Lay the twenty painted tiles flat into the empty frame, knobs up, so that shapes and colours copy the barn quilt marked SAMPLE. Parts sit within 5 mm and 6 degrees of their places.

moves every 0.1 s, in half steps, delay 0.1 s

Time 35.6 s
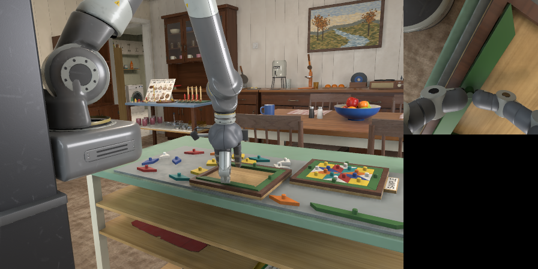C511 R515578472501600508516492598005t500484658i530613667m500512660r470613667e482419444

R500502498
hold
hold
Rt500504498m500494497
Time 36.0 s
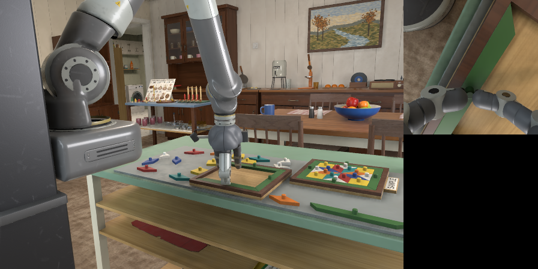C511 R515578471501600507516493598005t500484658i530613667m500512660r470613667e482419444

Rt500501499i500501499m500498499r500501499
Rt500499500i500501500m500501500r500501500
Rt500497500i500501500m500502500r500501500
Rt500496500m500504500
Rt500495500m500505500
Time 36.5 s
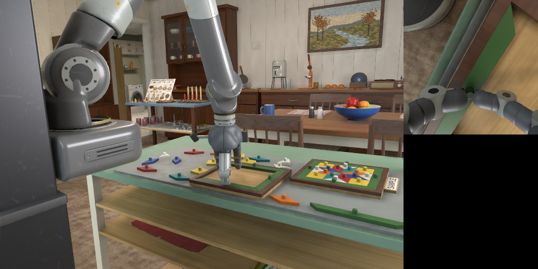C511 R515578471501600507516493598007t500483658i530613667m500513660r470613667e482419444

Rt500496500i500505496m500506500r500505496
Ri500507494r500507494
Ri500510492r500510492
Ri500509492r500509492
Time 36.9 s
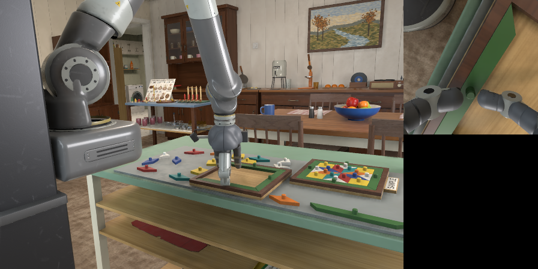C511 R515578471501600507516493598017t500479658i530616665m500519660r470616665e482419444

Ri500509492r500509492
Ri500505496r500505496
R500496500i500505496r500505496
R500482500
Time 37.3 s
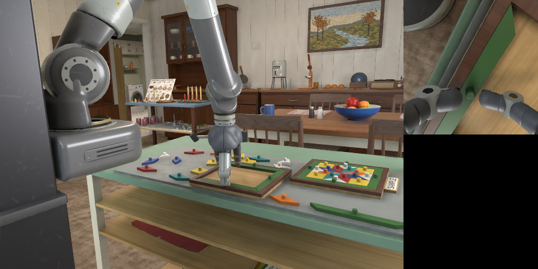C511 R515578471501600507516493598018t500478658i530622659m500520660r470622659e482419444

R502470498
R515466490500502500500
R533470476500506500500
R553482463500510500500
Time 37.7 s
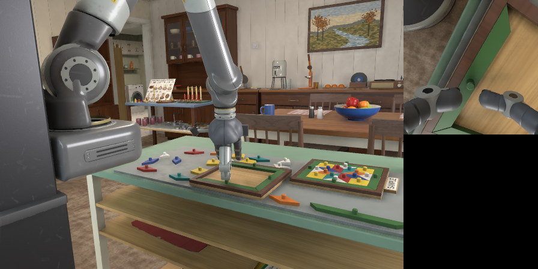C511 R518572470502600507517492598018t500478658i530623658m500520660r470623658e478415439

R569496450500514500500r500502498
R580502442498516502500i500502498e536514484
R585500438498518500500
R587500437500518500500
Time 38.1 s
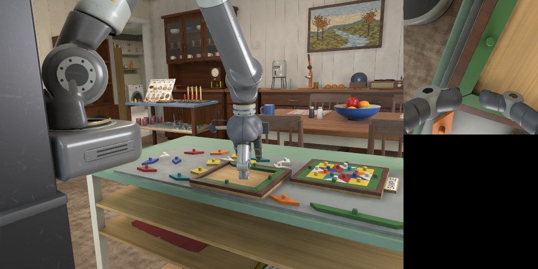C511 R533571458502600507528493596018t500478658i530623659m500520660r470623659e485418435

R589500435500518500500
R589500435500518500500
R587500437500518498500
R587500437500518498500
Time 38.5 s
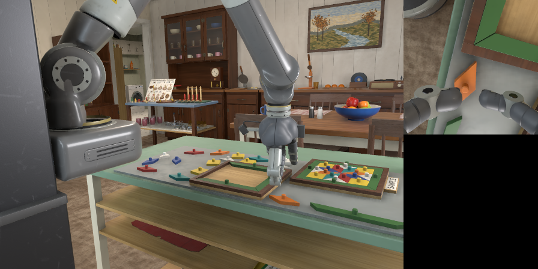C511 R553571444502600507541493591018t500478658i530623659m500520660r470623659e494423429

R587500437500518500500
R589504437498518500500
R587510437498516498500
R578518443500516498500
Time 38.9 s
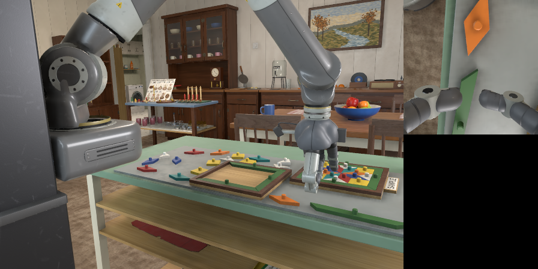C511 R572571429502600505553494585018t500478658i530623659m500520660r470623659e504431424

R565524451500514498500
R549524466500510498500
R531520479500506498500
R515512490
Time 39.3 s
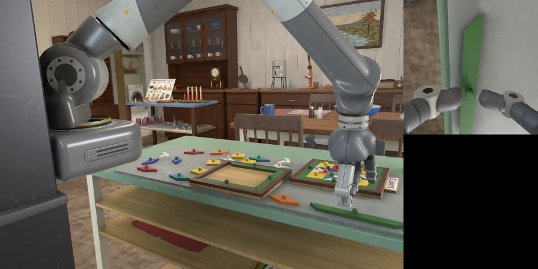C511 R585576420503600505561494579018t500478658i530623659m500520660r470623659e512440421

hold
hold
hold
R500510500t500504500i500502498m500496500r500502498
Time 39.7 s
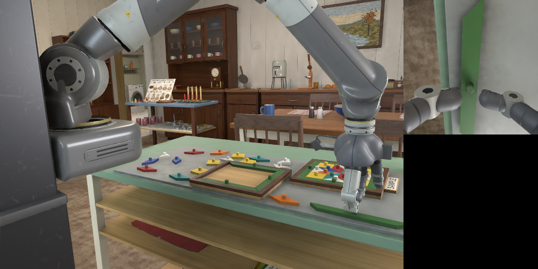C511 R586577419504600505561494579018t500478658i530623659m500520660r470623659e512440421

R502520500t500505500m500495500
R502520500m500495500
R500510500t500504500m500495500
R498504500t500503500m500495500
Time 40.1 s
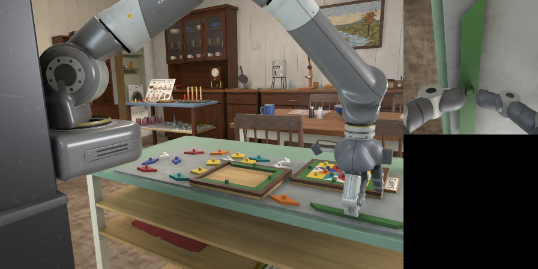C511 R587581419504600505561494579009t500482658i530622660m500515660r470622660e514443421

Rt500503500m500495500
Rt500499500m500499500
R500498500t500501499i500502498m500497498r500502498
R500492500t500502498i500499501m500495497r500499501
R500482500i500497502r500497502
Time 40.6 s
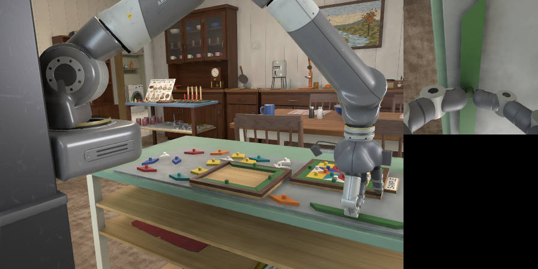C511 R586581419504600505561494579005t500484658i530621660m500512660r470621660e513442421

R500464500t500503498i500496503m500494497r500496503
R500450500t500504498i500494504r500494504
R500450500i500492506m500493496r500492506e479474507
R498462500t500505497i500492506m500492496r500492506
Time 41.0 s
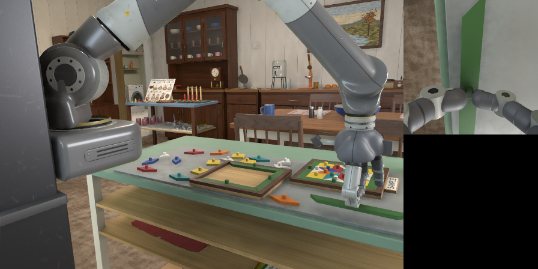C511 R586572419504600505561494579005t500484658i530616664m500511660r470616664e509437421

R500480502i500492505r500492505
Ri500492505r500492505
Ri500492505r500492505
Ri500492505r500492505
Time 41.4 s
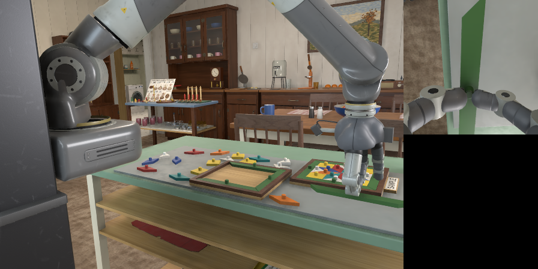C511 R586569419504600505561494579005t500484658i530606671m500511660r470606671e508436422

Ri500505497r500505497
Ri500506497r500506497
Ri500506497r500506497
Ri500505496r500505496
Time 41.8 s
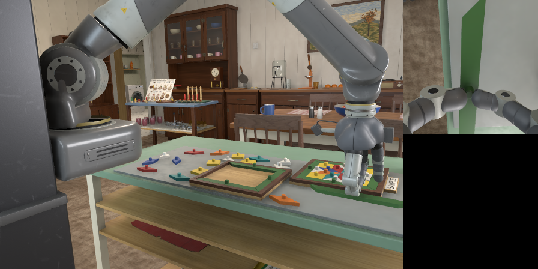C511 R586569419504600505561494579005t500484658i530608670m500511660r470608670e508436422

Ri500502499r500502499
hold
hold
Ri500502499r500502499
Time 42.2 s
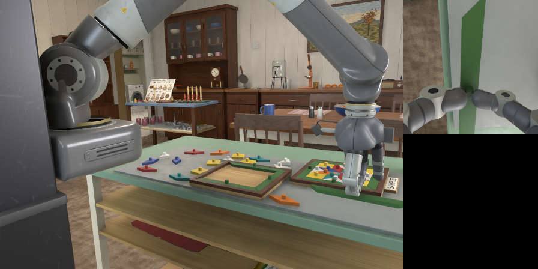C511 R586569419504600505561494579005t500484658i530610669m500511660r470610669e508436422

hold
hold
R490500512500494500500i500505496r500505496
R476500526500486500500i500505496r500505496
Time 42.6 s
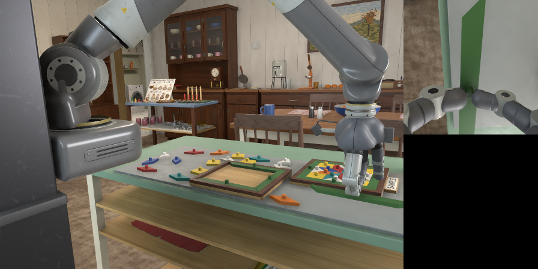C511 R586569420504600505559494580005t500484658i530610669m500511660r470610669e508435422

R462498541500478500500
R452498554500472500500i500505496r500505496
R446500564498466498500
R438500569498464500500
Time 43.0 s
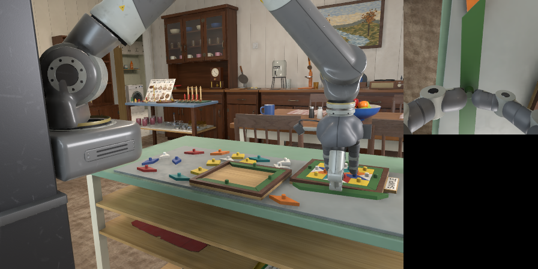C511 R576569431503600505541494591005t500484658i530610669m500511660r470611668e503430425

R438498567498464500500
R438500567500464500500
R438500569500464500500
R440500569500464500500
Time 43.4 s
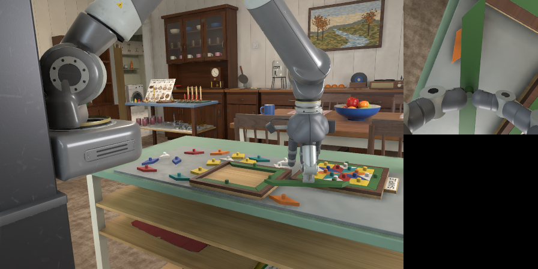C511 R562569447502600505514494599005t500484658i530611668m500511660r470611668e497425429

R438500569500464500500
R440500567500464500500
R438498569500464500500
R440498569500462500500
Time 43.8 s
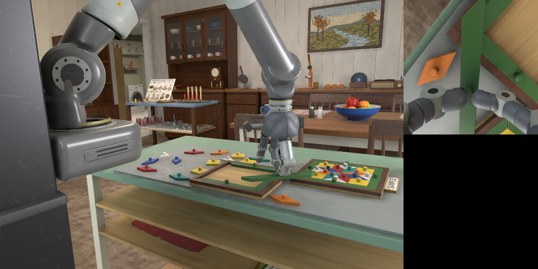C511 R549568462502600505486495599005t500484658i530611668m500511660r470611668e491422434

R438500569500464500500
R440500567500464498500
R438500569500464498500
R438500569500464500500
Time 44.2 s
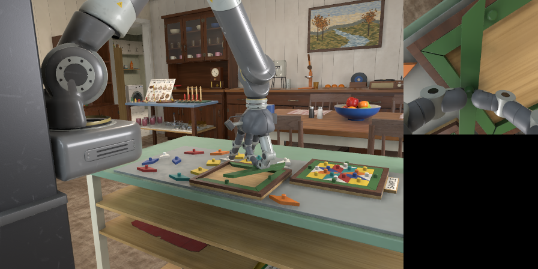C511 R535568477501600505458496591005t500484658i530611668m500511660r470611668e486420439

R440500567500464500500
R440500567500464500500e477498532
R438498567500464500500e477498534
R438500569502464500500e482500529
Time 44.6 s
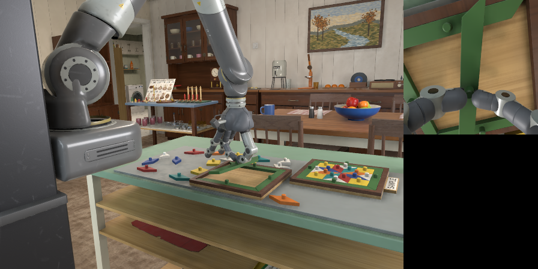C511 R521568493500600505435496576005t500484658i530611668m500511660r470611668e482419446

R447502559502468500500e488502524
R453504550500472500500e489506522
R466506538500480500500e495506517
R478510526502488500500e500506514
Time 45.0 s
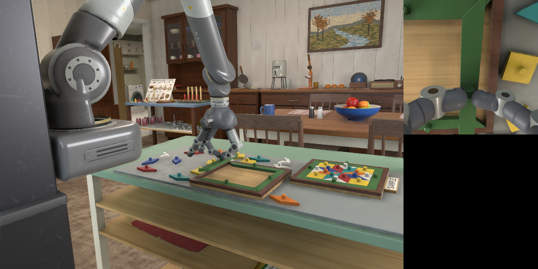C511 R511569504499600505420496560005t500484658i530611668m500511660r470611668e479421452

R490516512502494500500e506510513
R498522502e510512513
R500516500e509510507
R500506500e504504501
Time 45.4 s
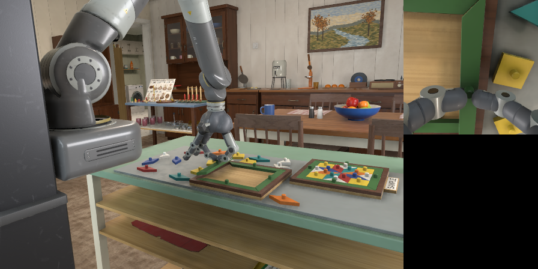C511 R510573506499600506418496558005t500484658i530611668m500511660r470611668e481423454

hold
hold
R502502500
R502506500498500498500
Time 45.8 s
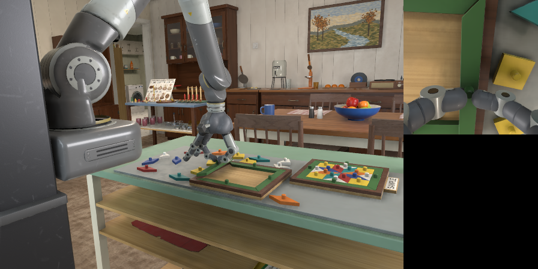C511 R510574506499600506419496558005t500484658i530611668m500511660r470611668e481423454

R502508500
R498510502500500500500
R495508497
R493504493500498500500
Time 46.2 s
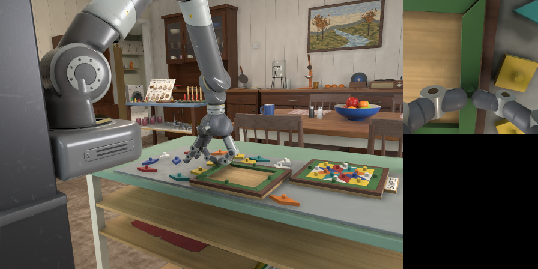C511 R510576505500600505419497558005t500484658i530611668m500511660r470611668e481424456

R493504497498498502500
R498508500494500503500
R502512502494500503500
R500510502496500503500
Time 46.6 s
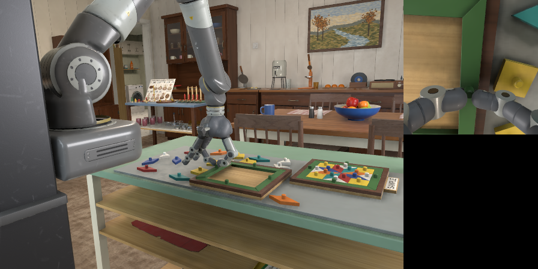C511 R509577505498600502418497557005t500484658i530611668m500511660r470611668e482425457

R500508502
R500506502
hold
hold
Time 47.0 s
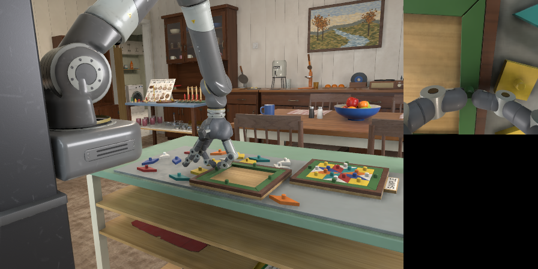C511 R509579506497600502418497557005t500484658i530611668m500511660r470611668e483427458

R500500500t500504498i500504497m500494497r500504497
Rt500501499i500501499m500498499r500501499
Rt500499500i500501500m500501500r500501500
Rt500498500m500502500
Rt500496500i500502499m500504500r500502499
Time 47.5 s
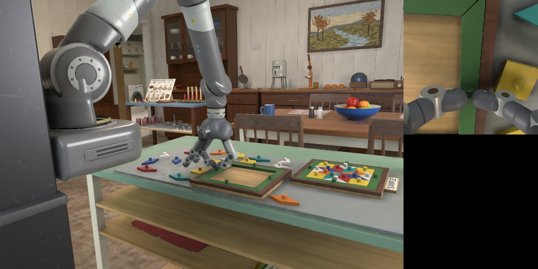C511 R509579506497600502418497557006t500483658i530610669m500512660r470610669e483427458

Rt500494500i500505496m500508500r500505496
Rt500496500i500509493r500509493
Ri500510492r500510492
Ri500509493r500509493
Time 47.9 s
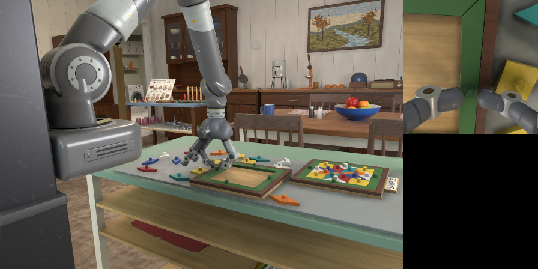C511 R509579506497600502418497557018t500478658i530618663m500519660r470618663e483427458

Ri500506495r500506495
Ri500504497
Rr500502498
R500496500
R500482500i500501499
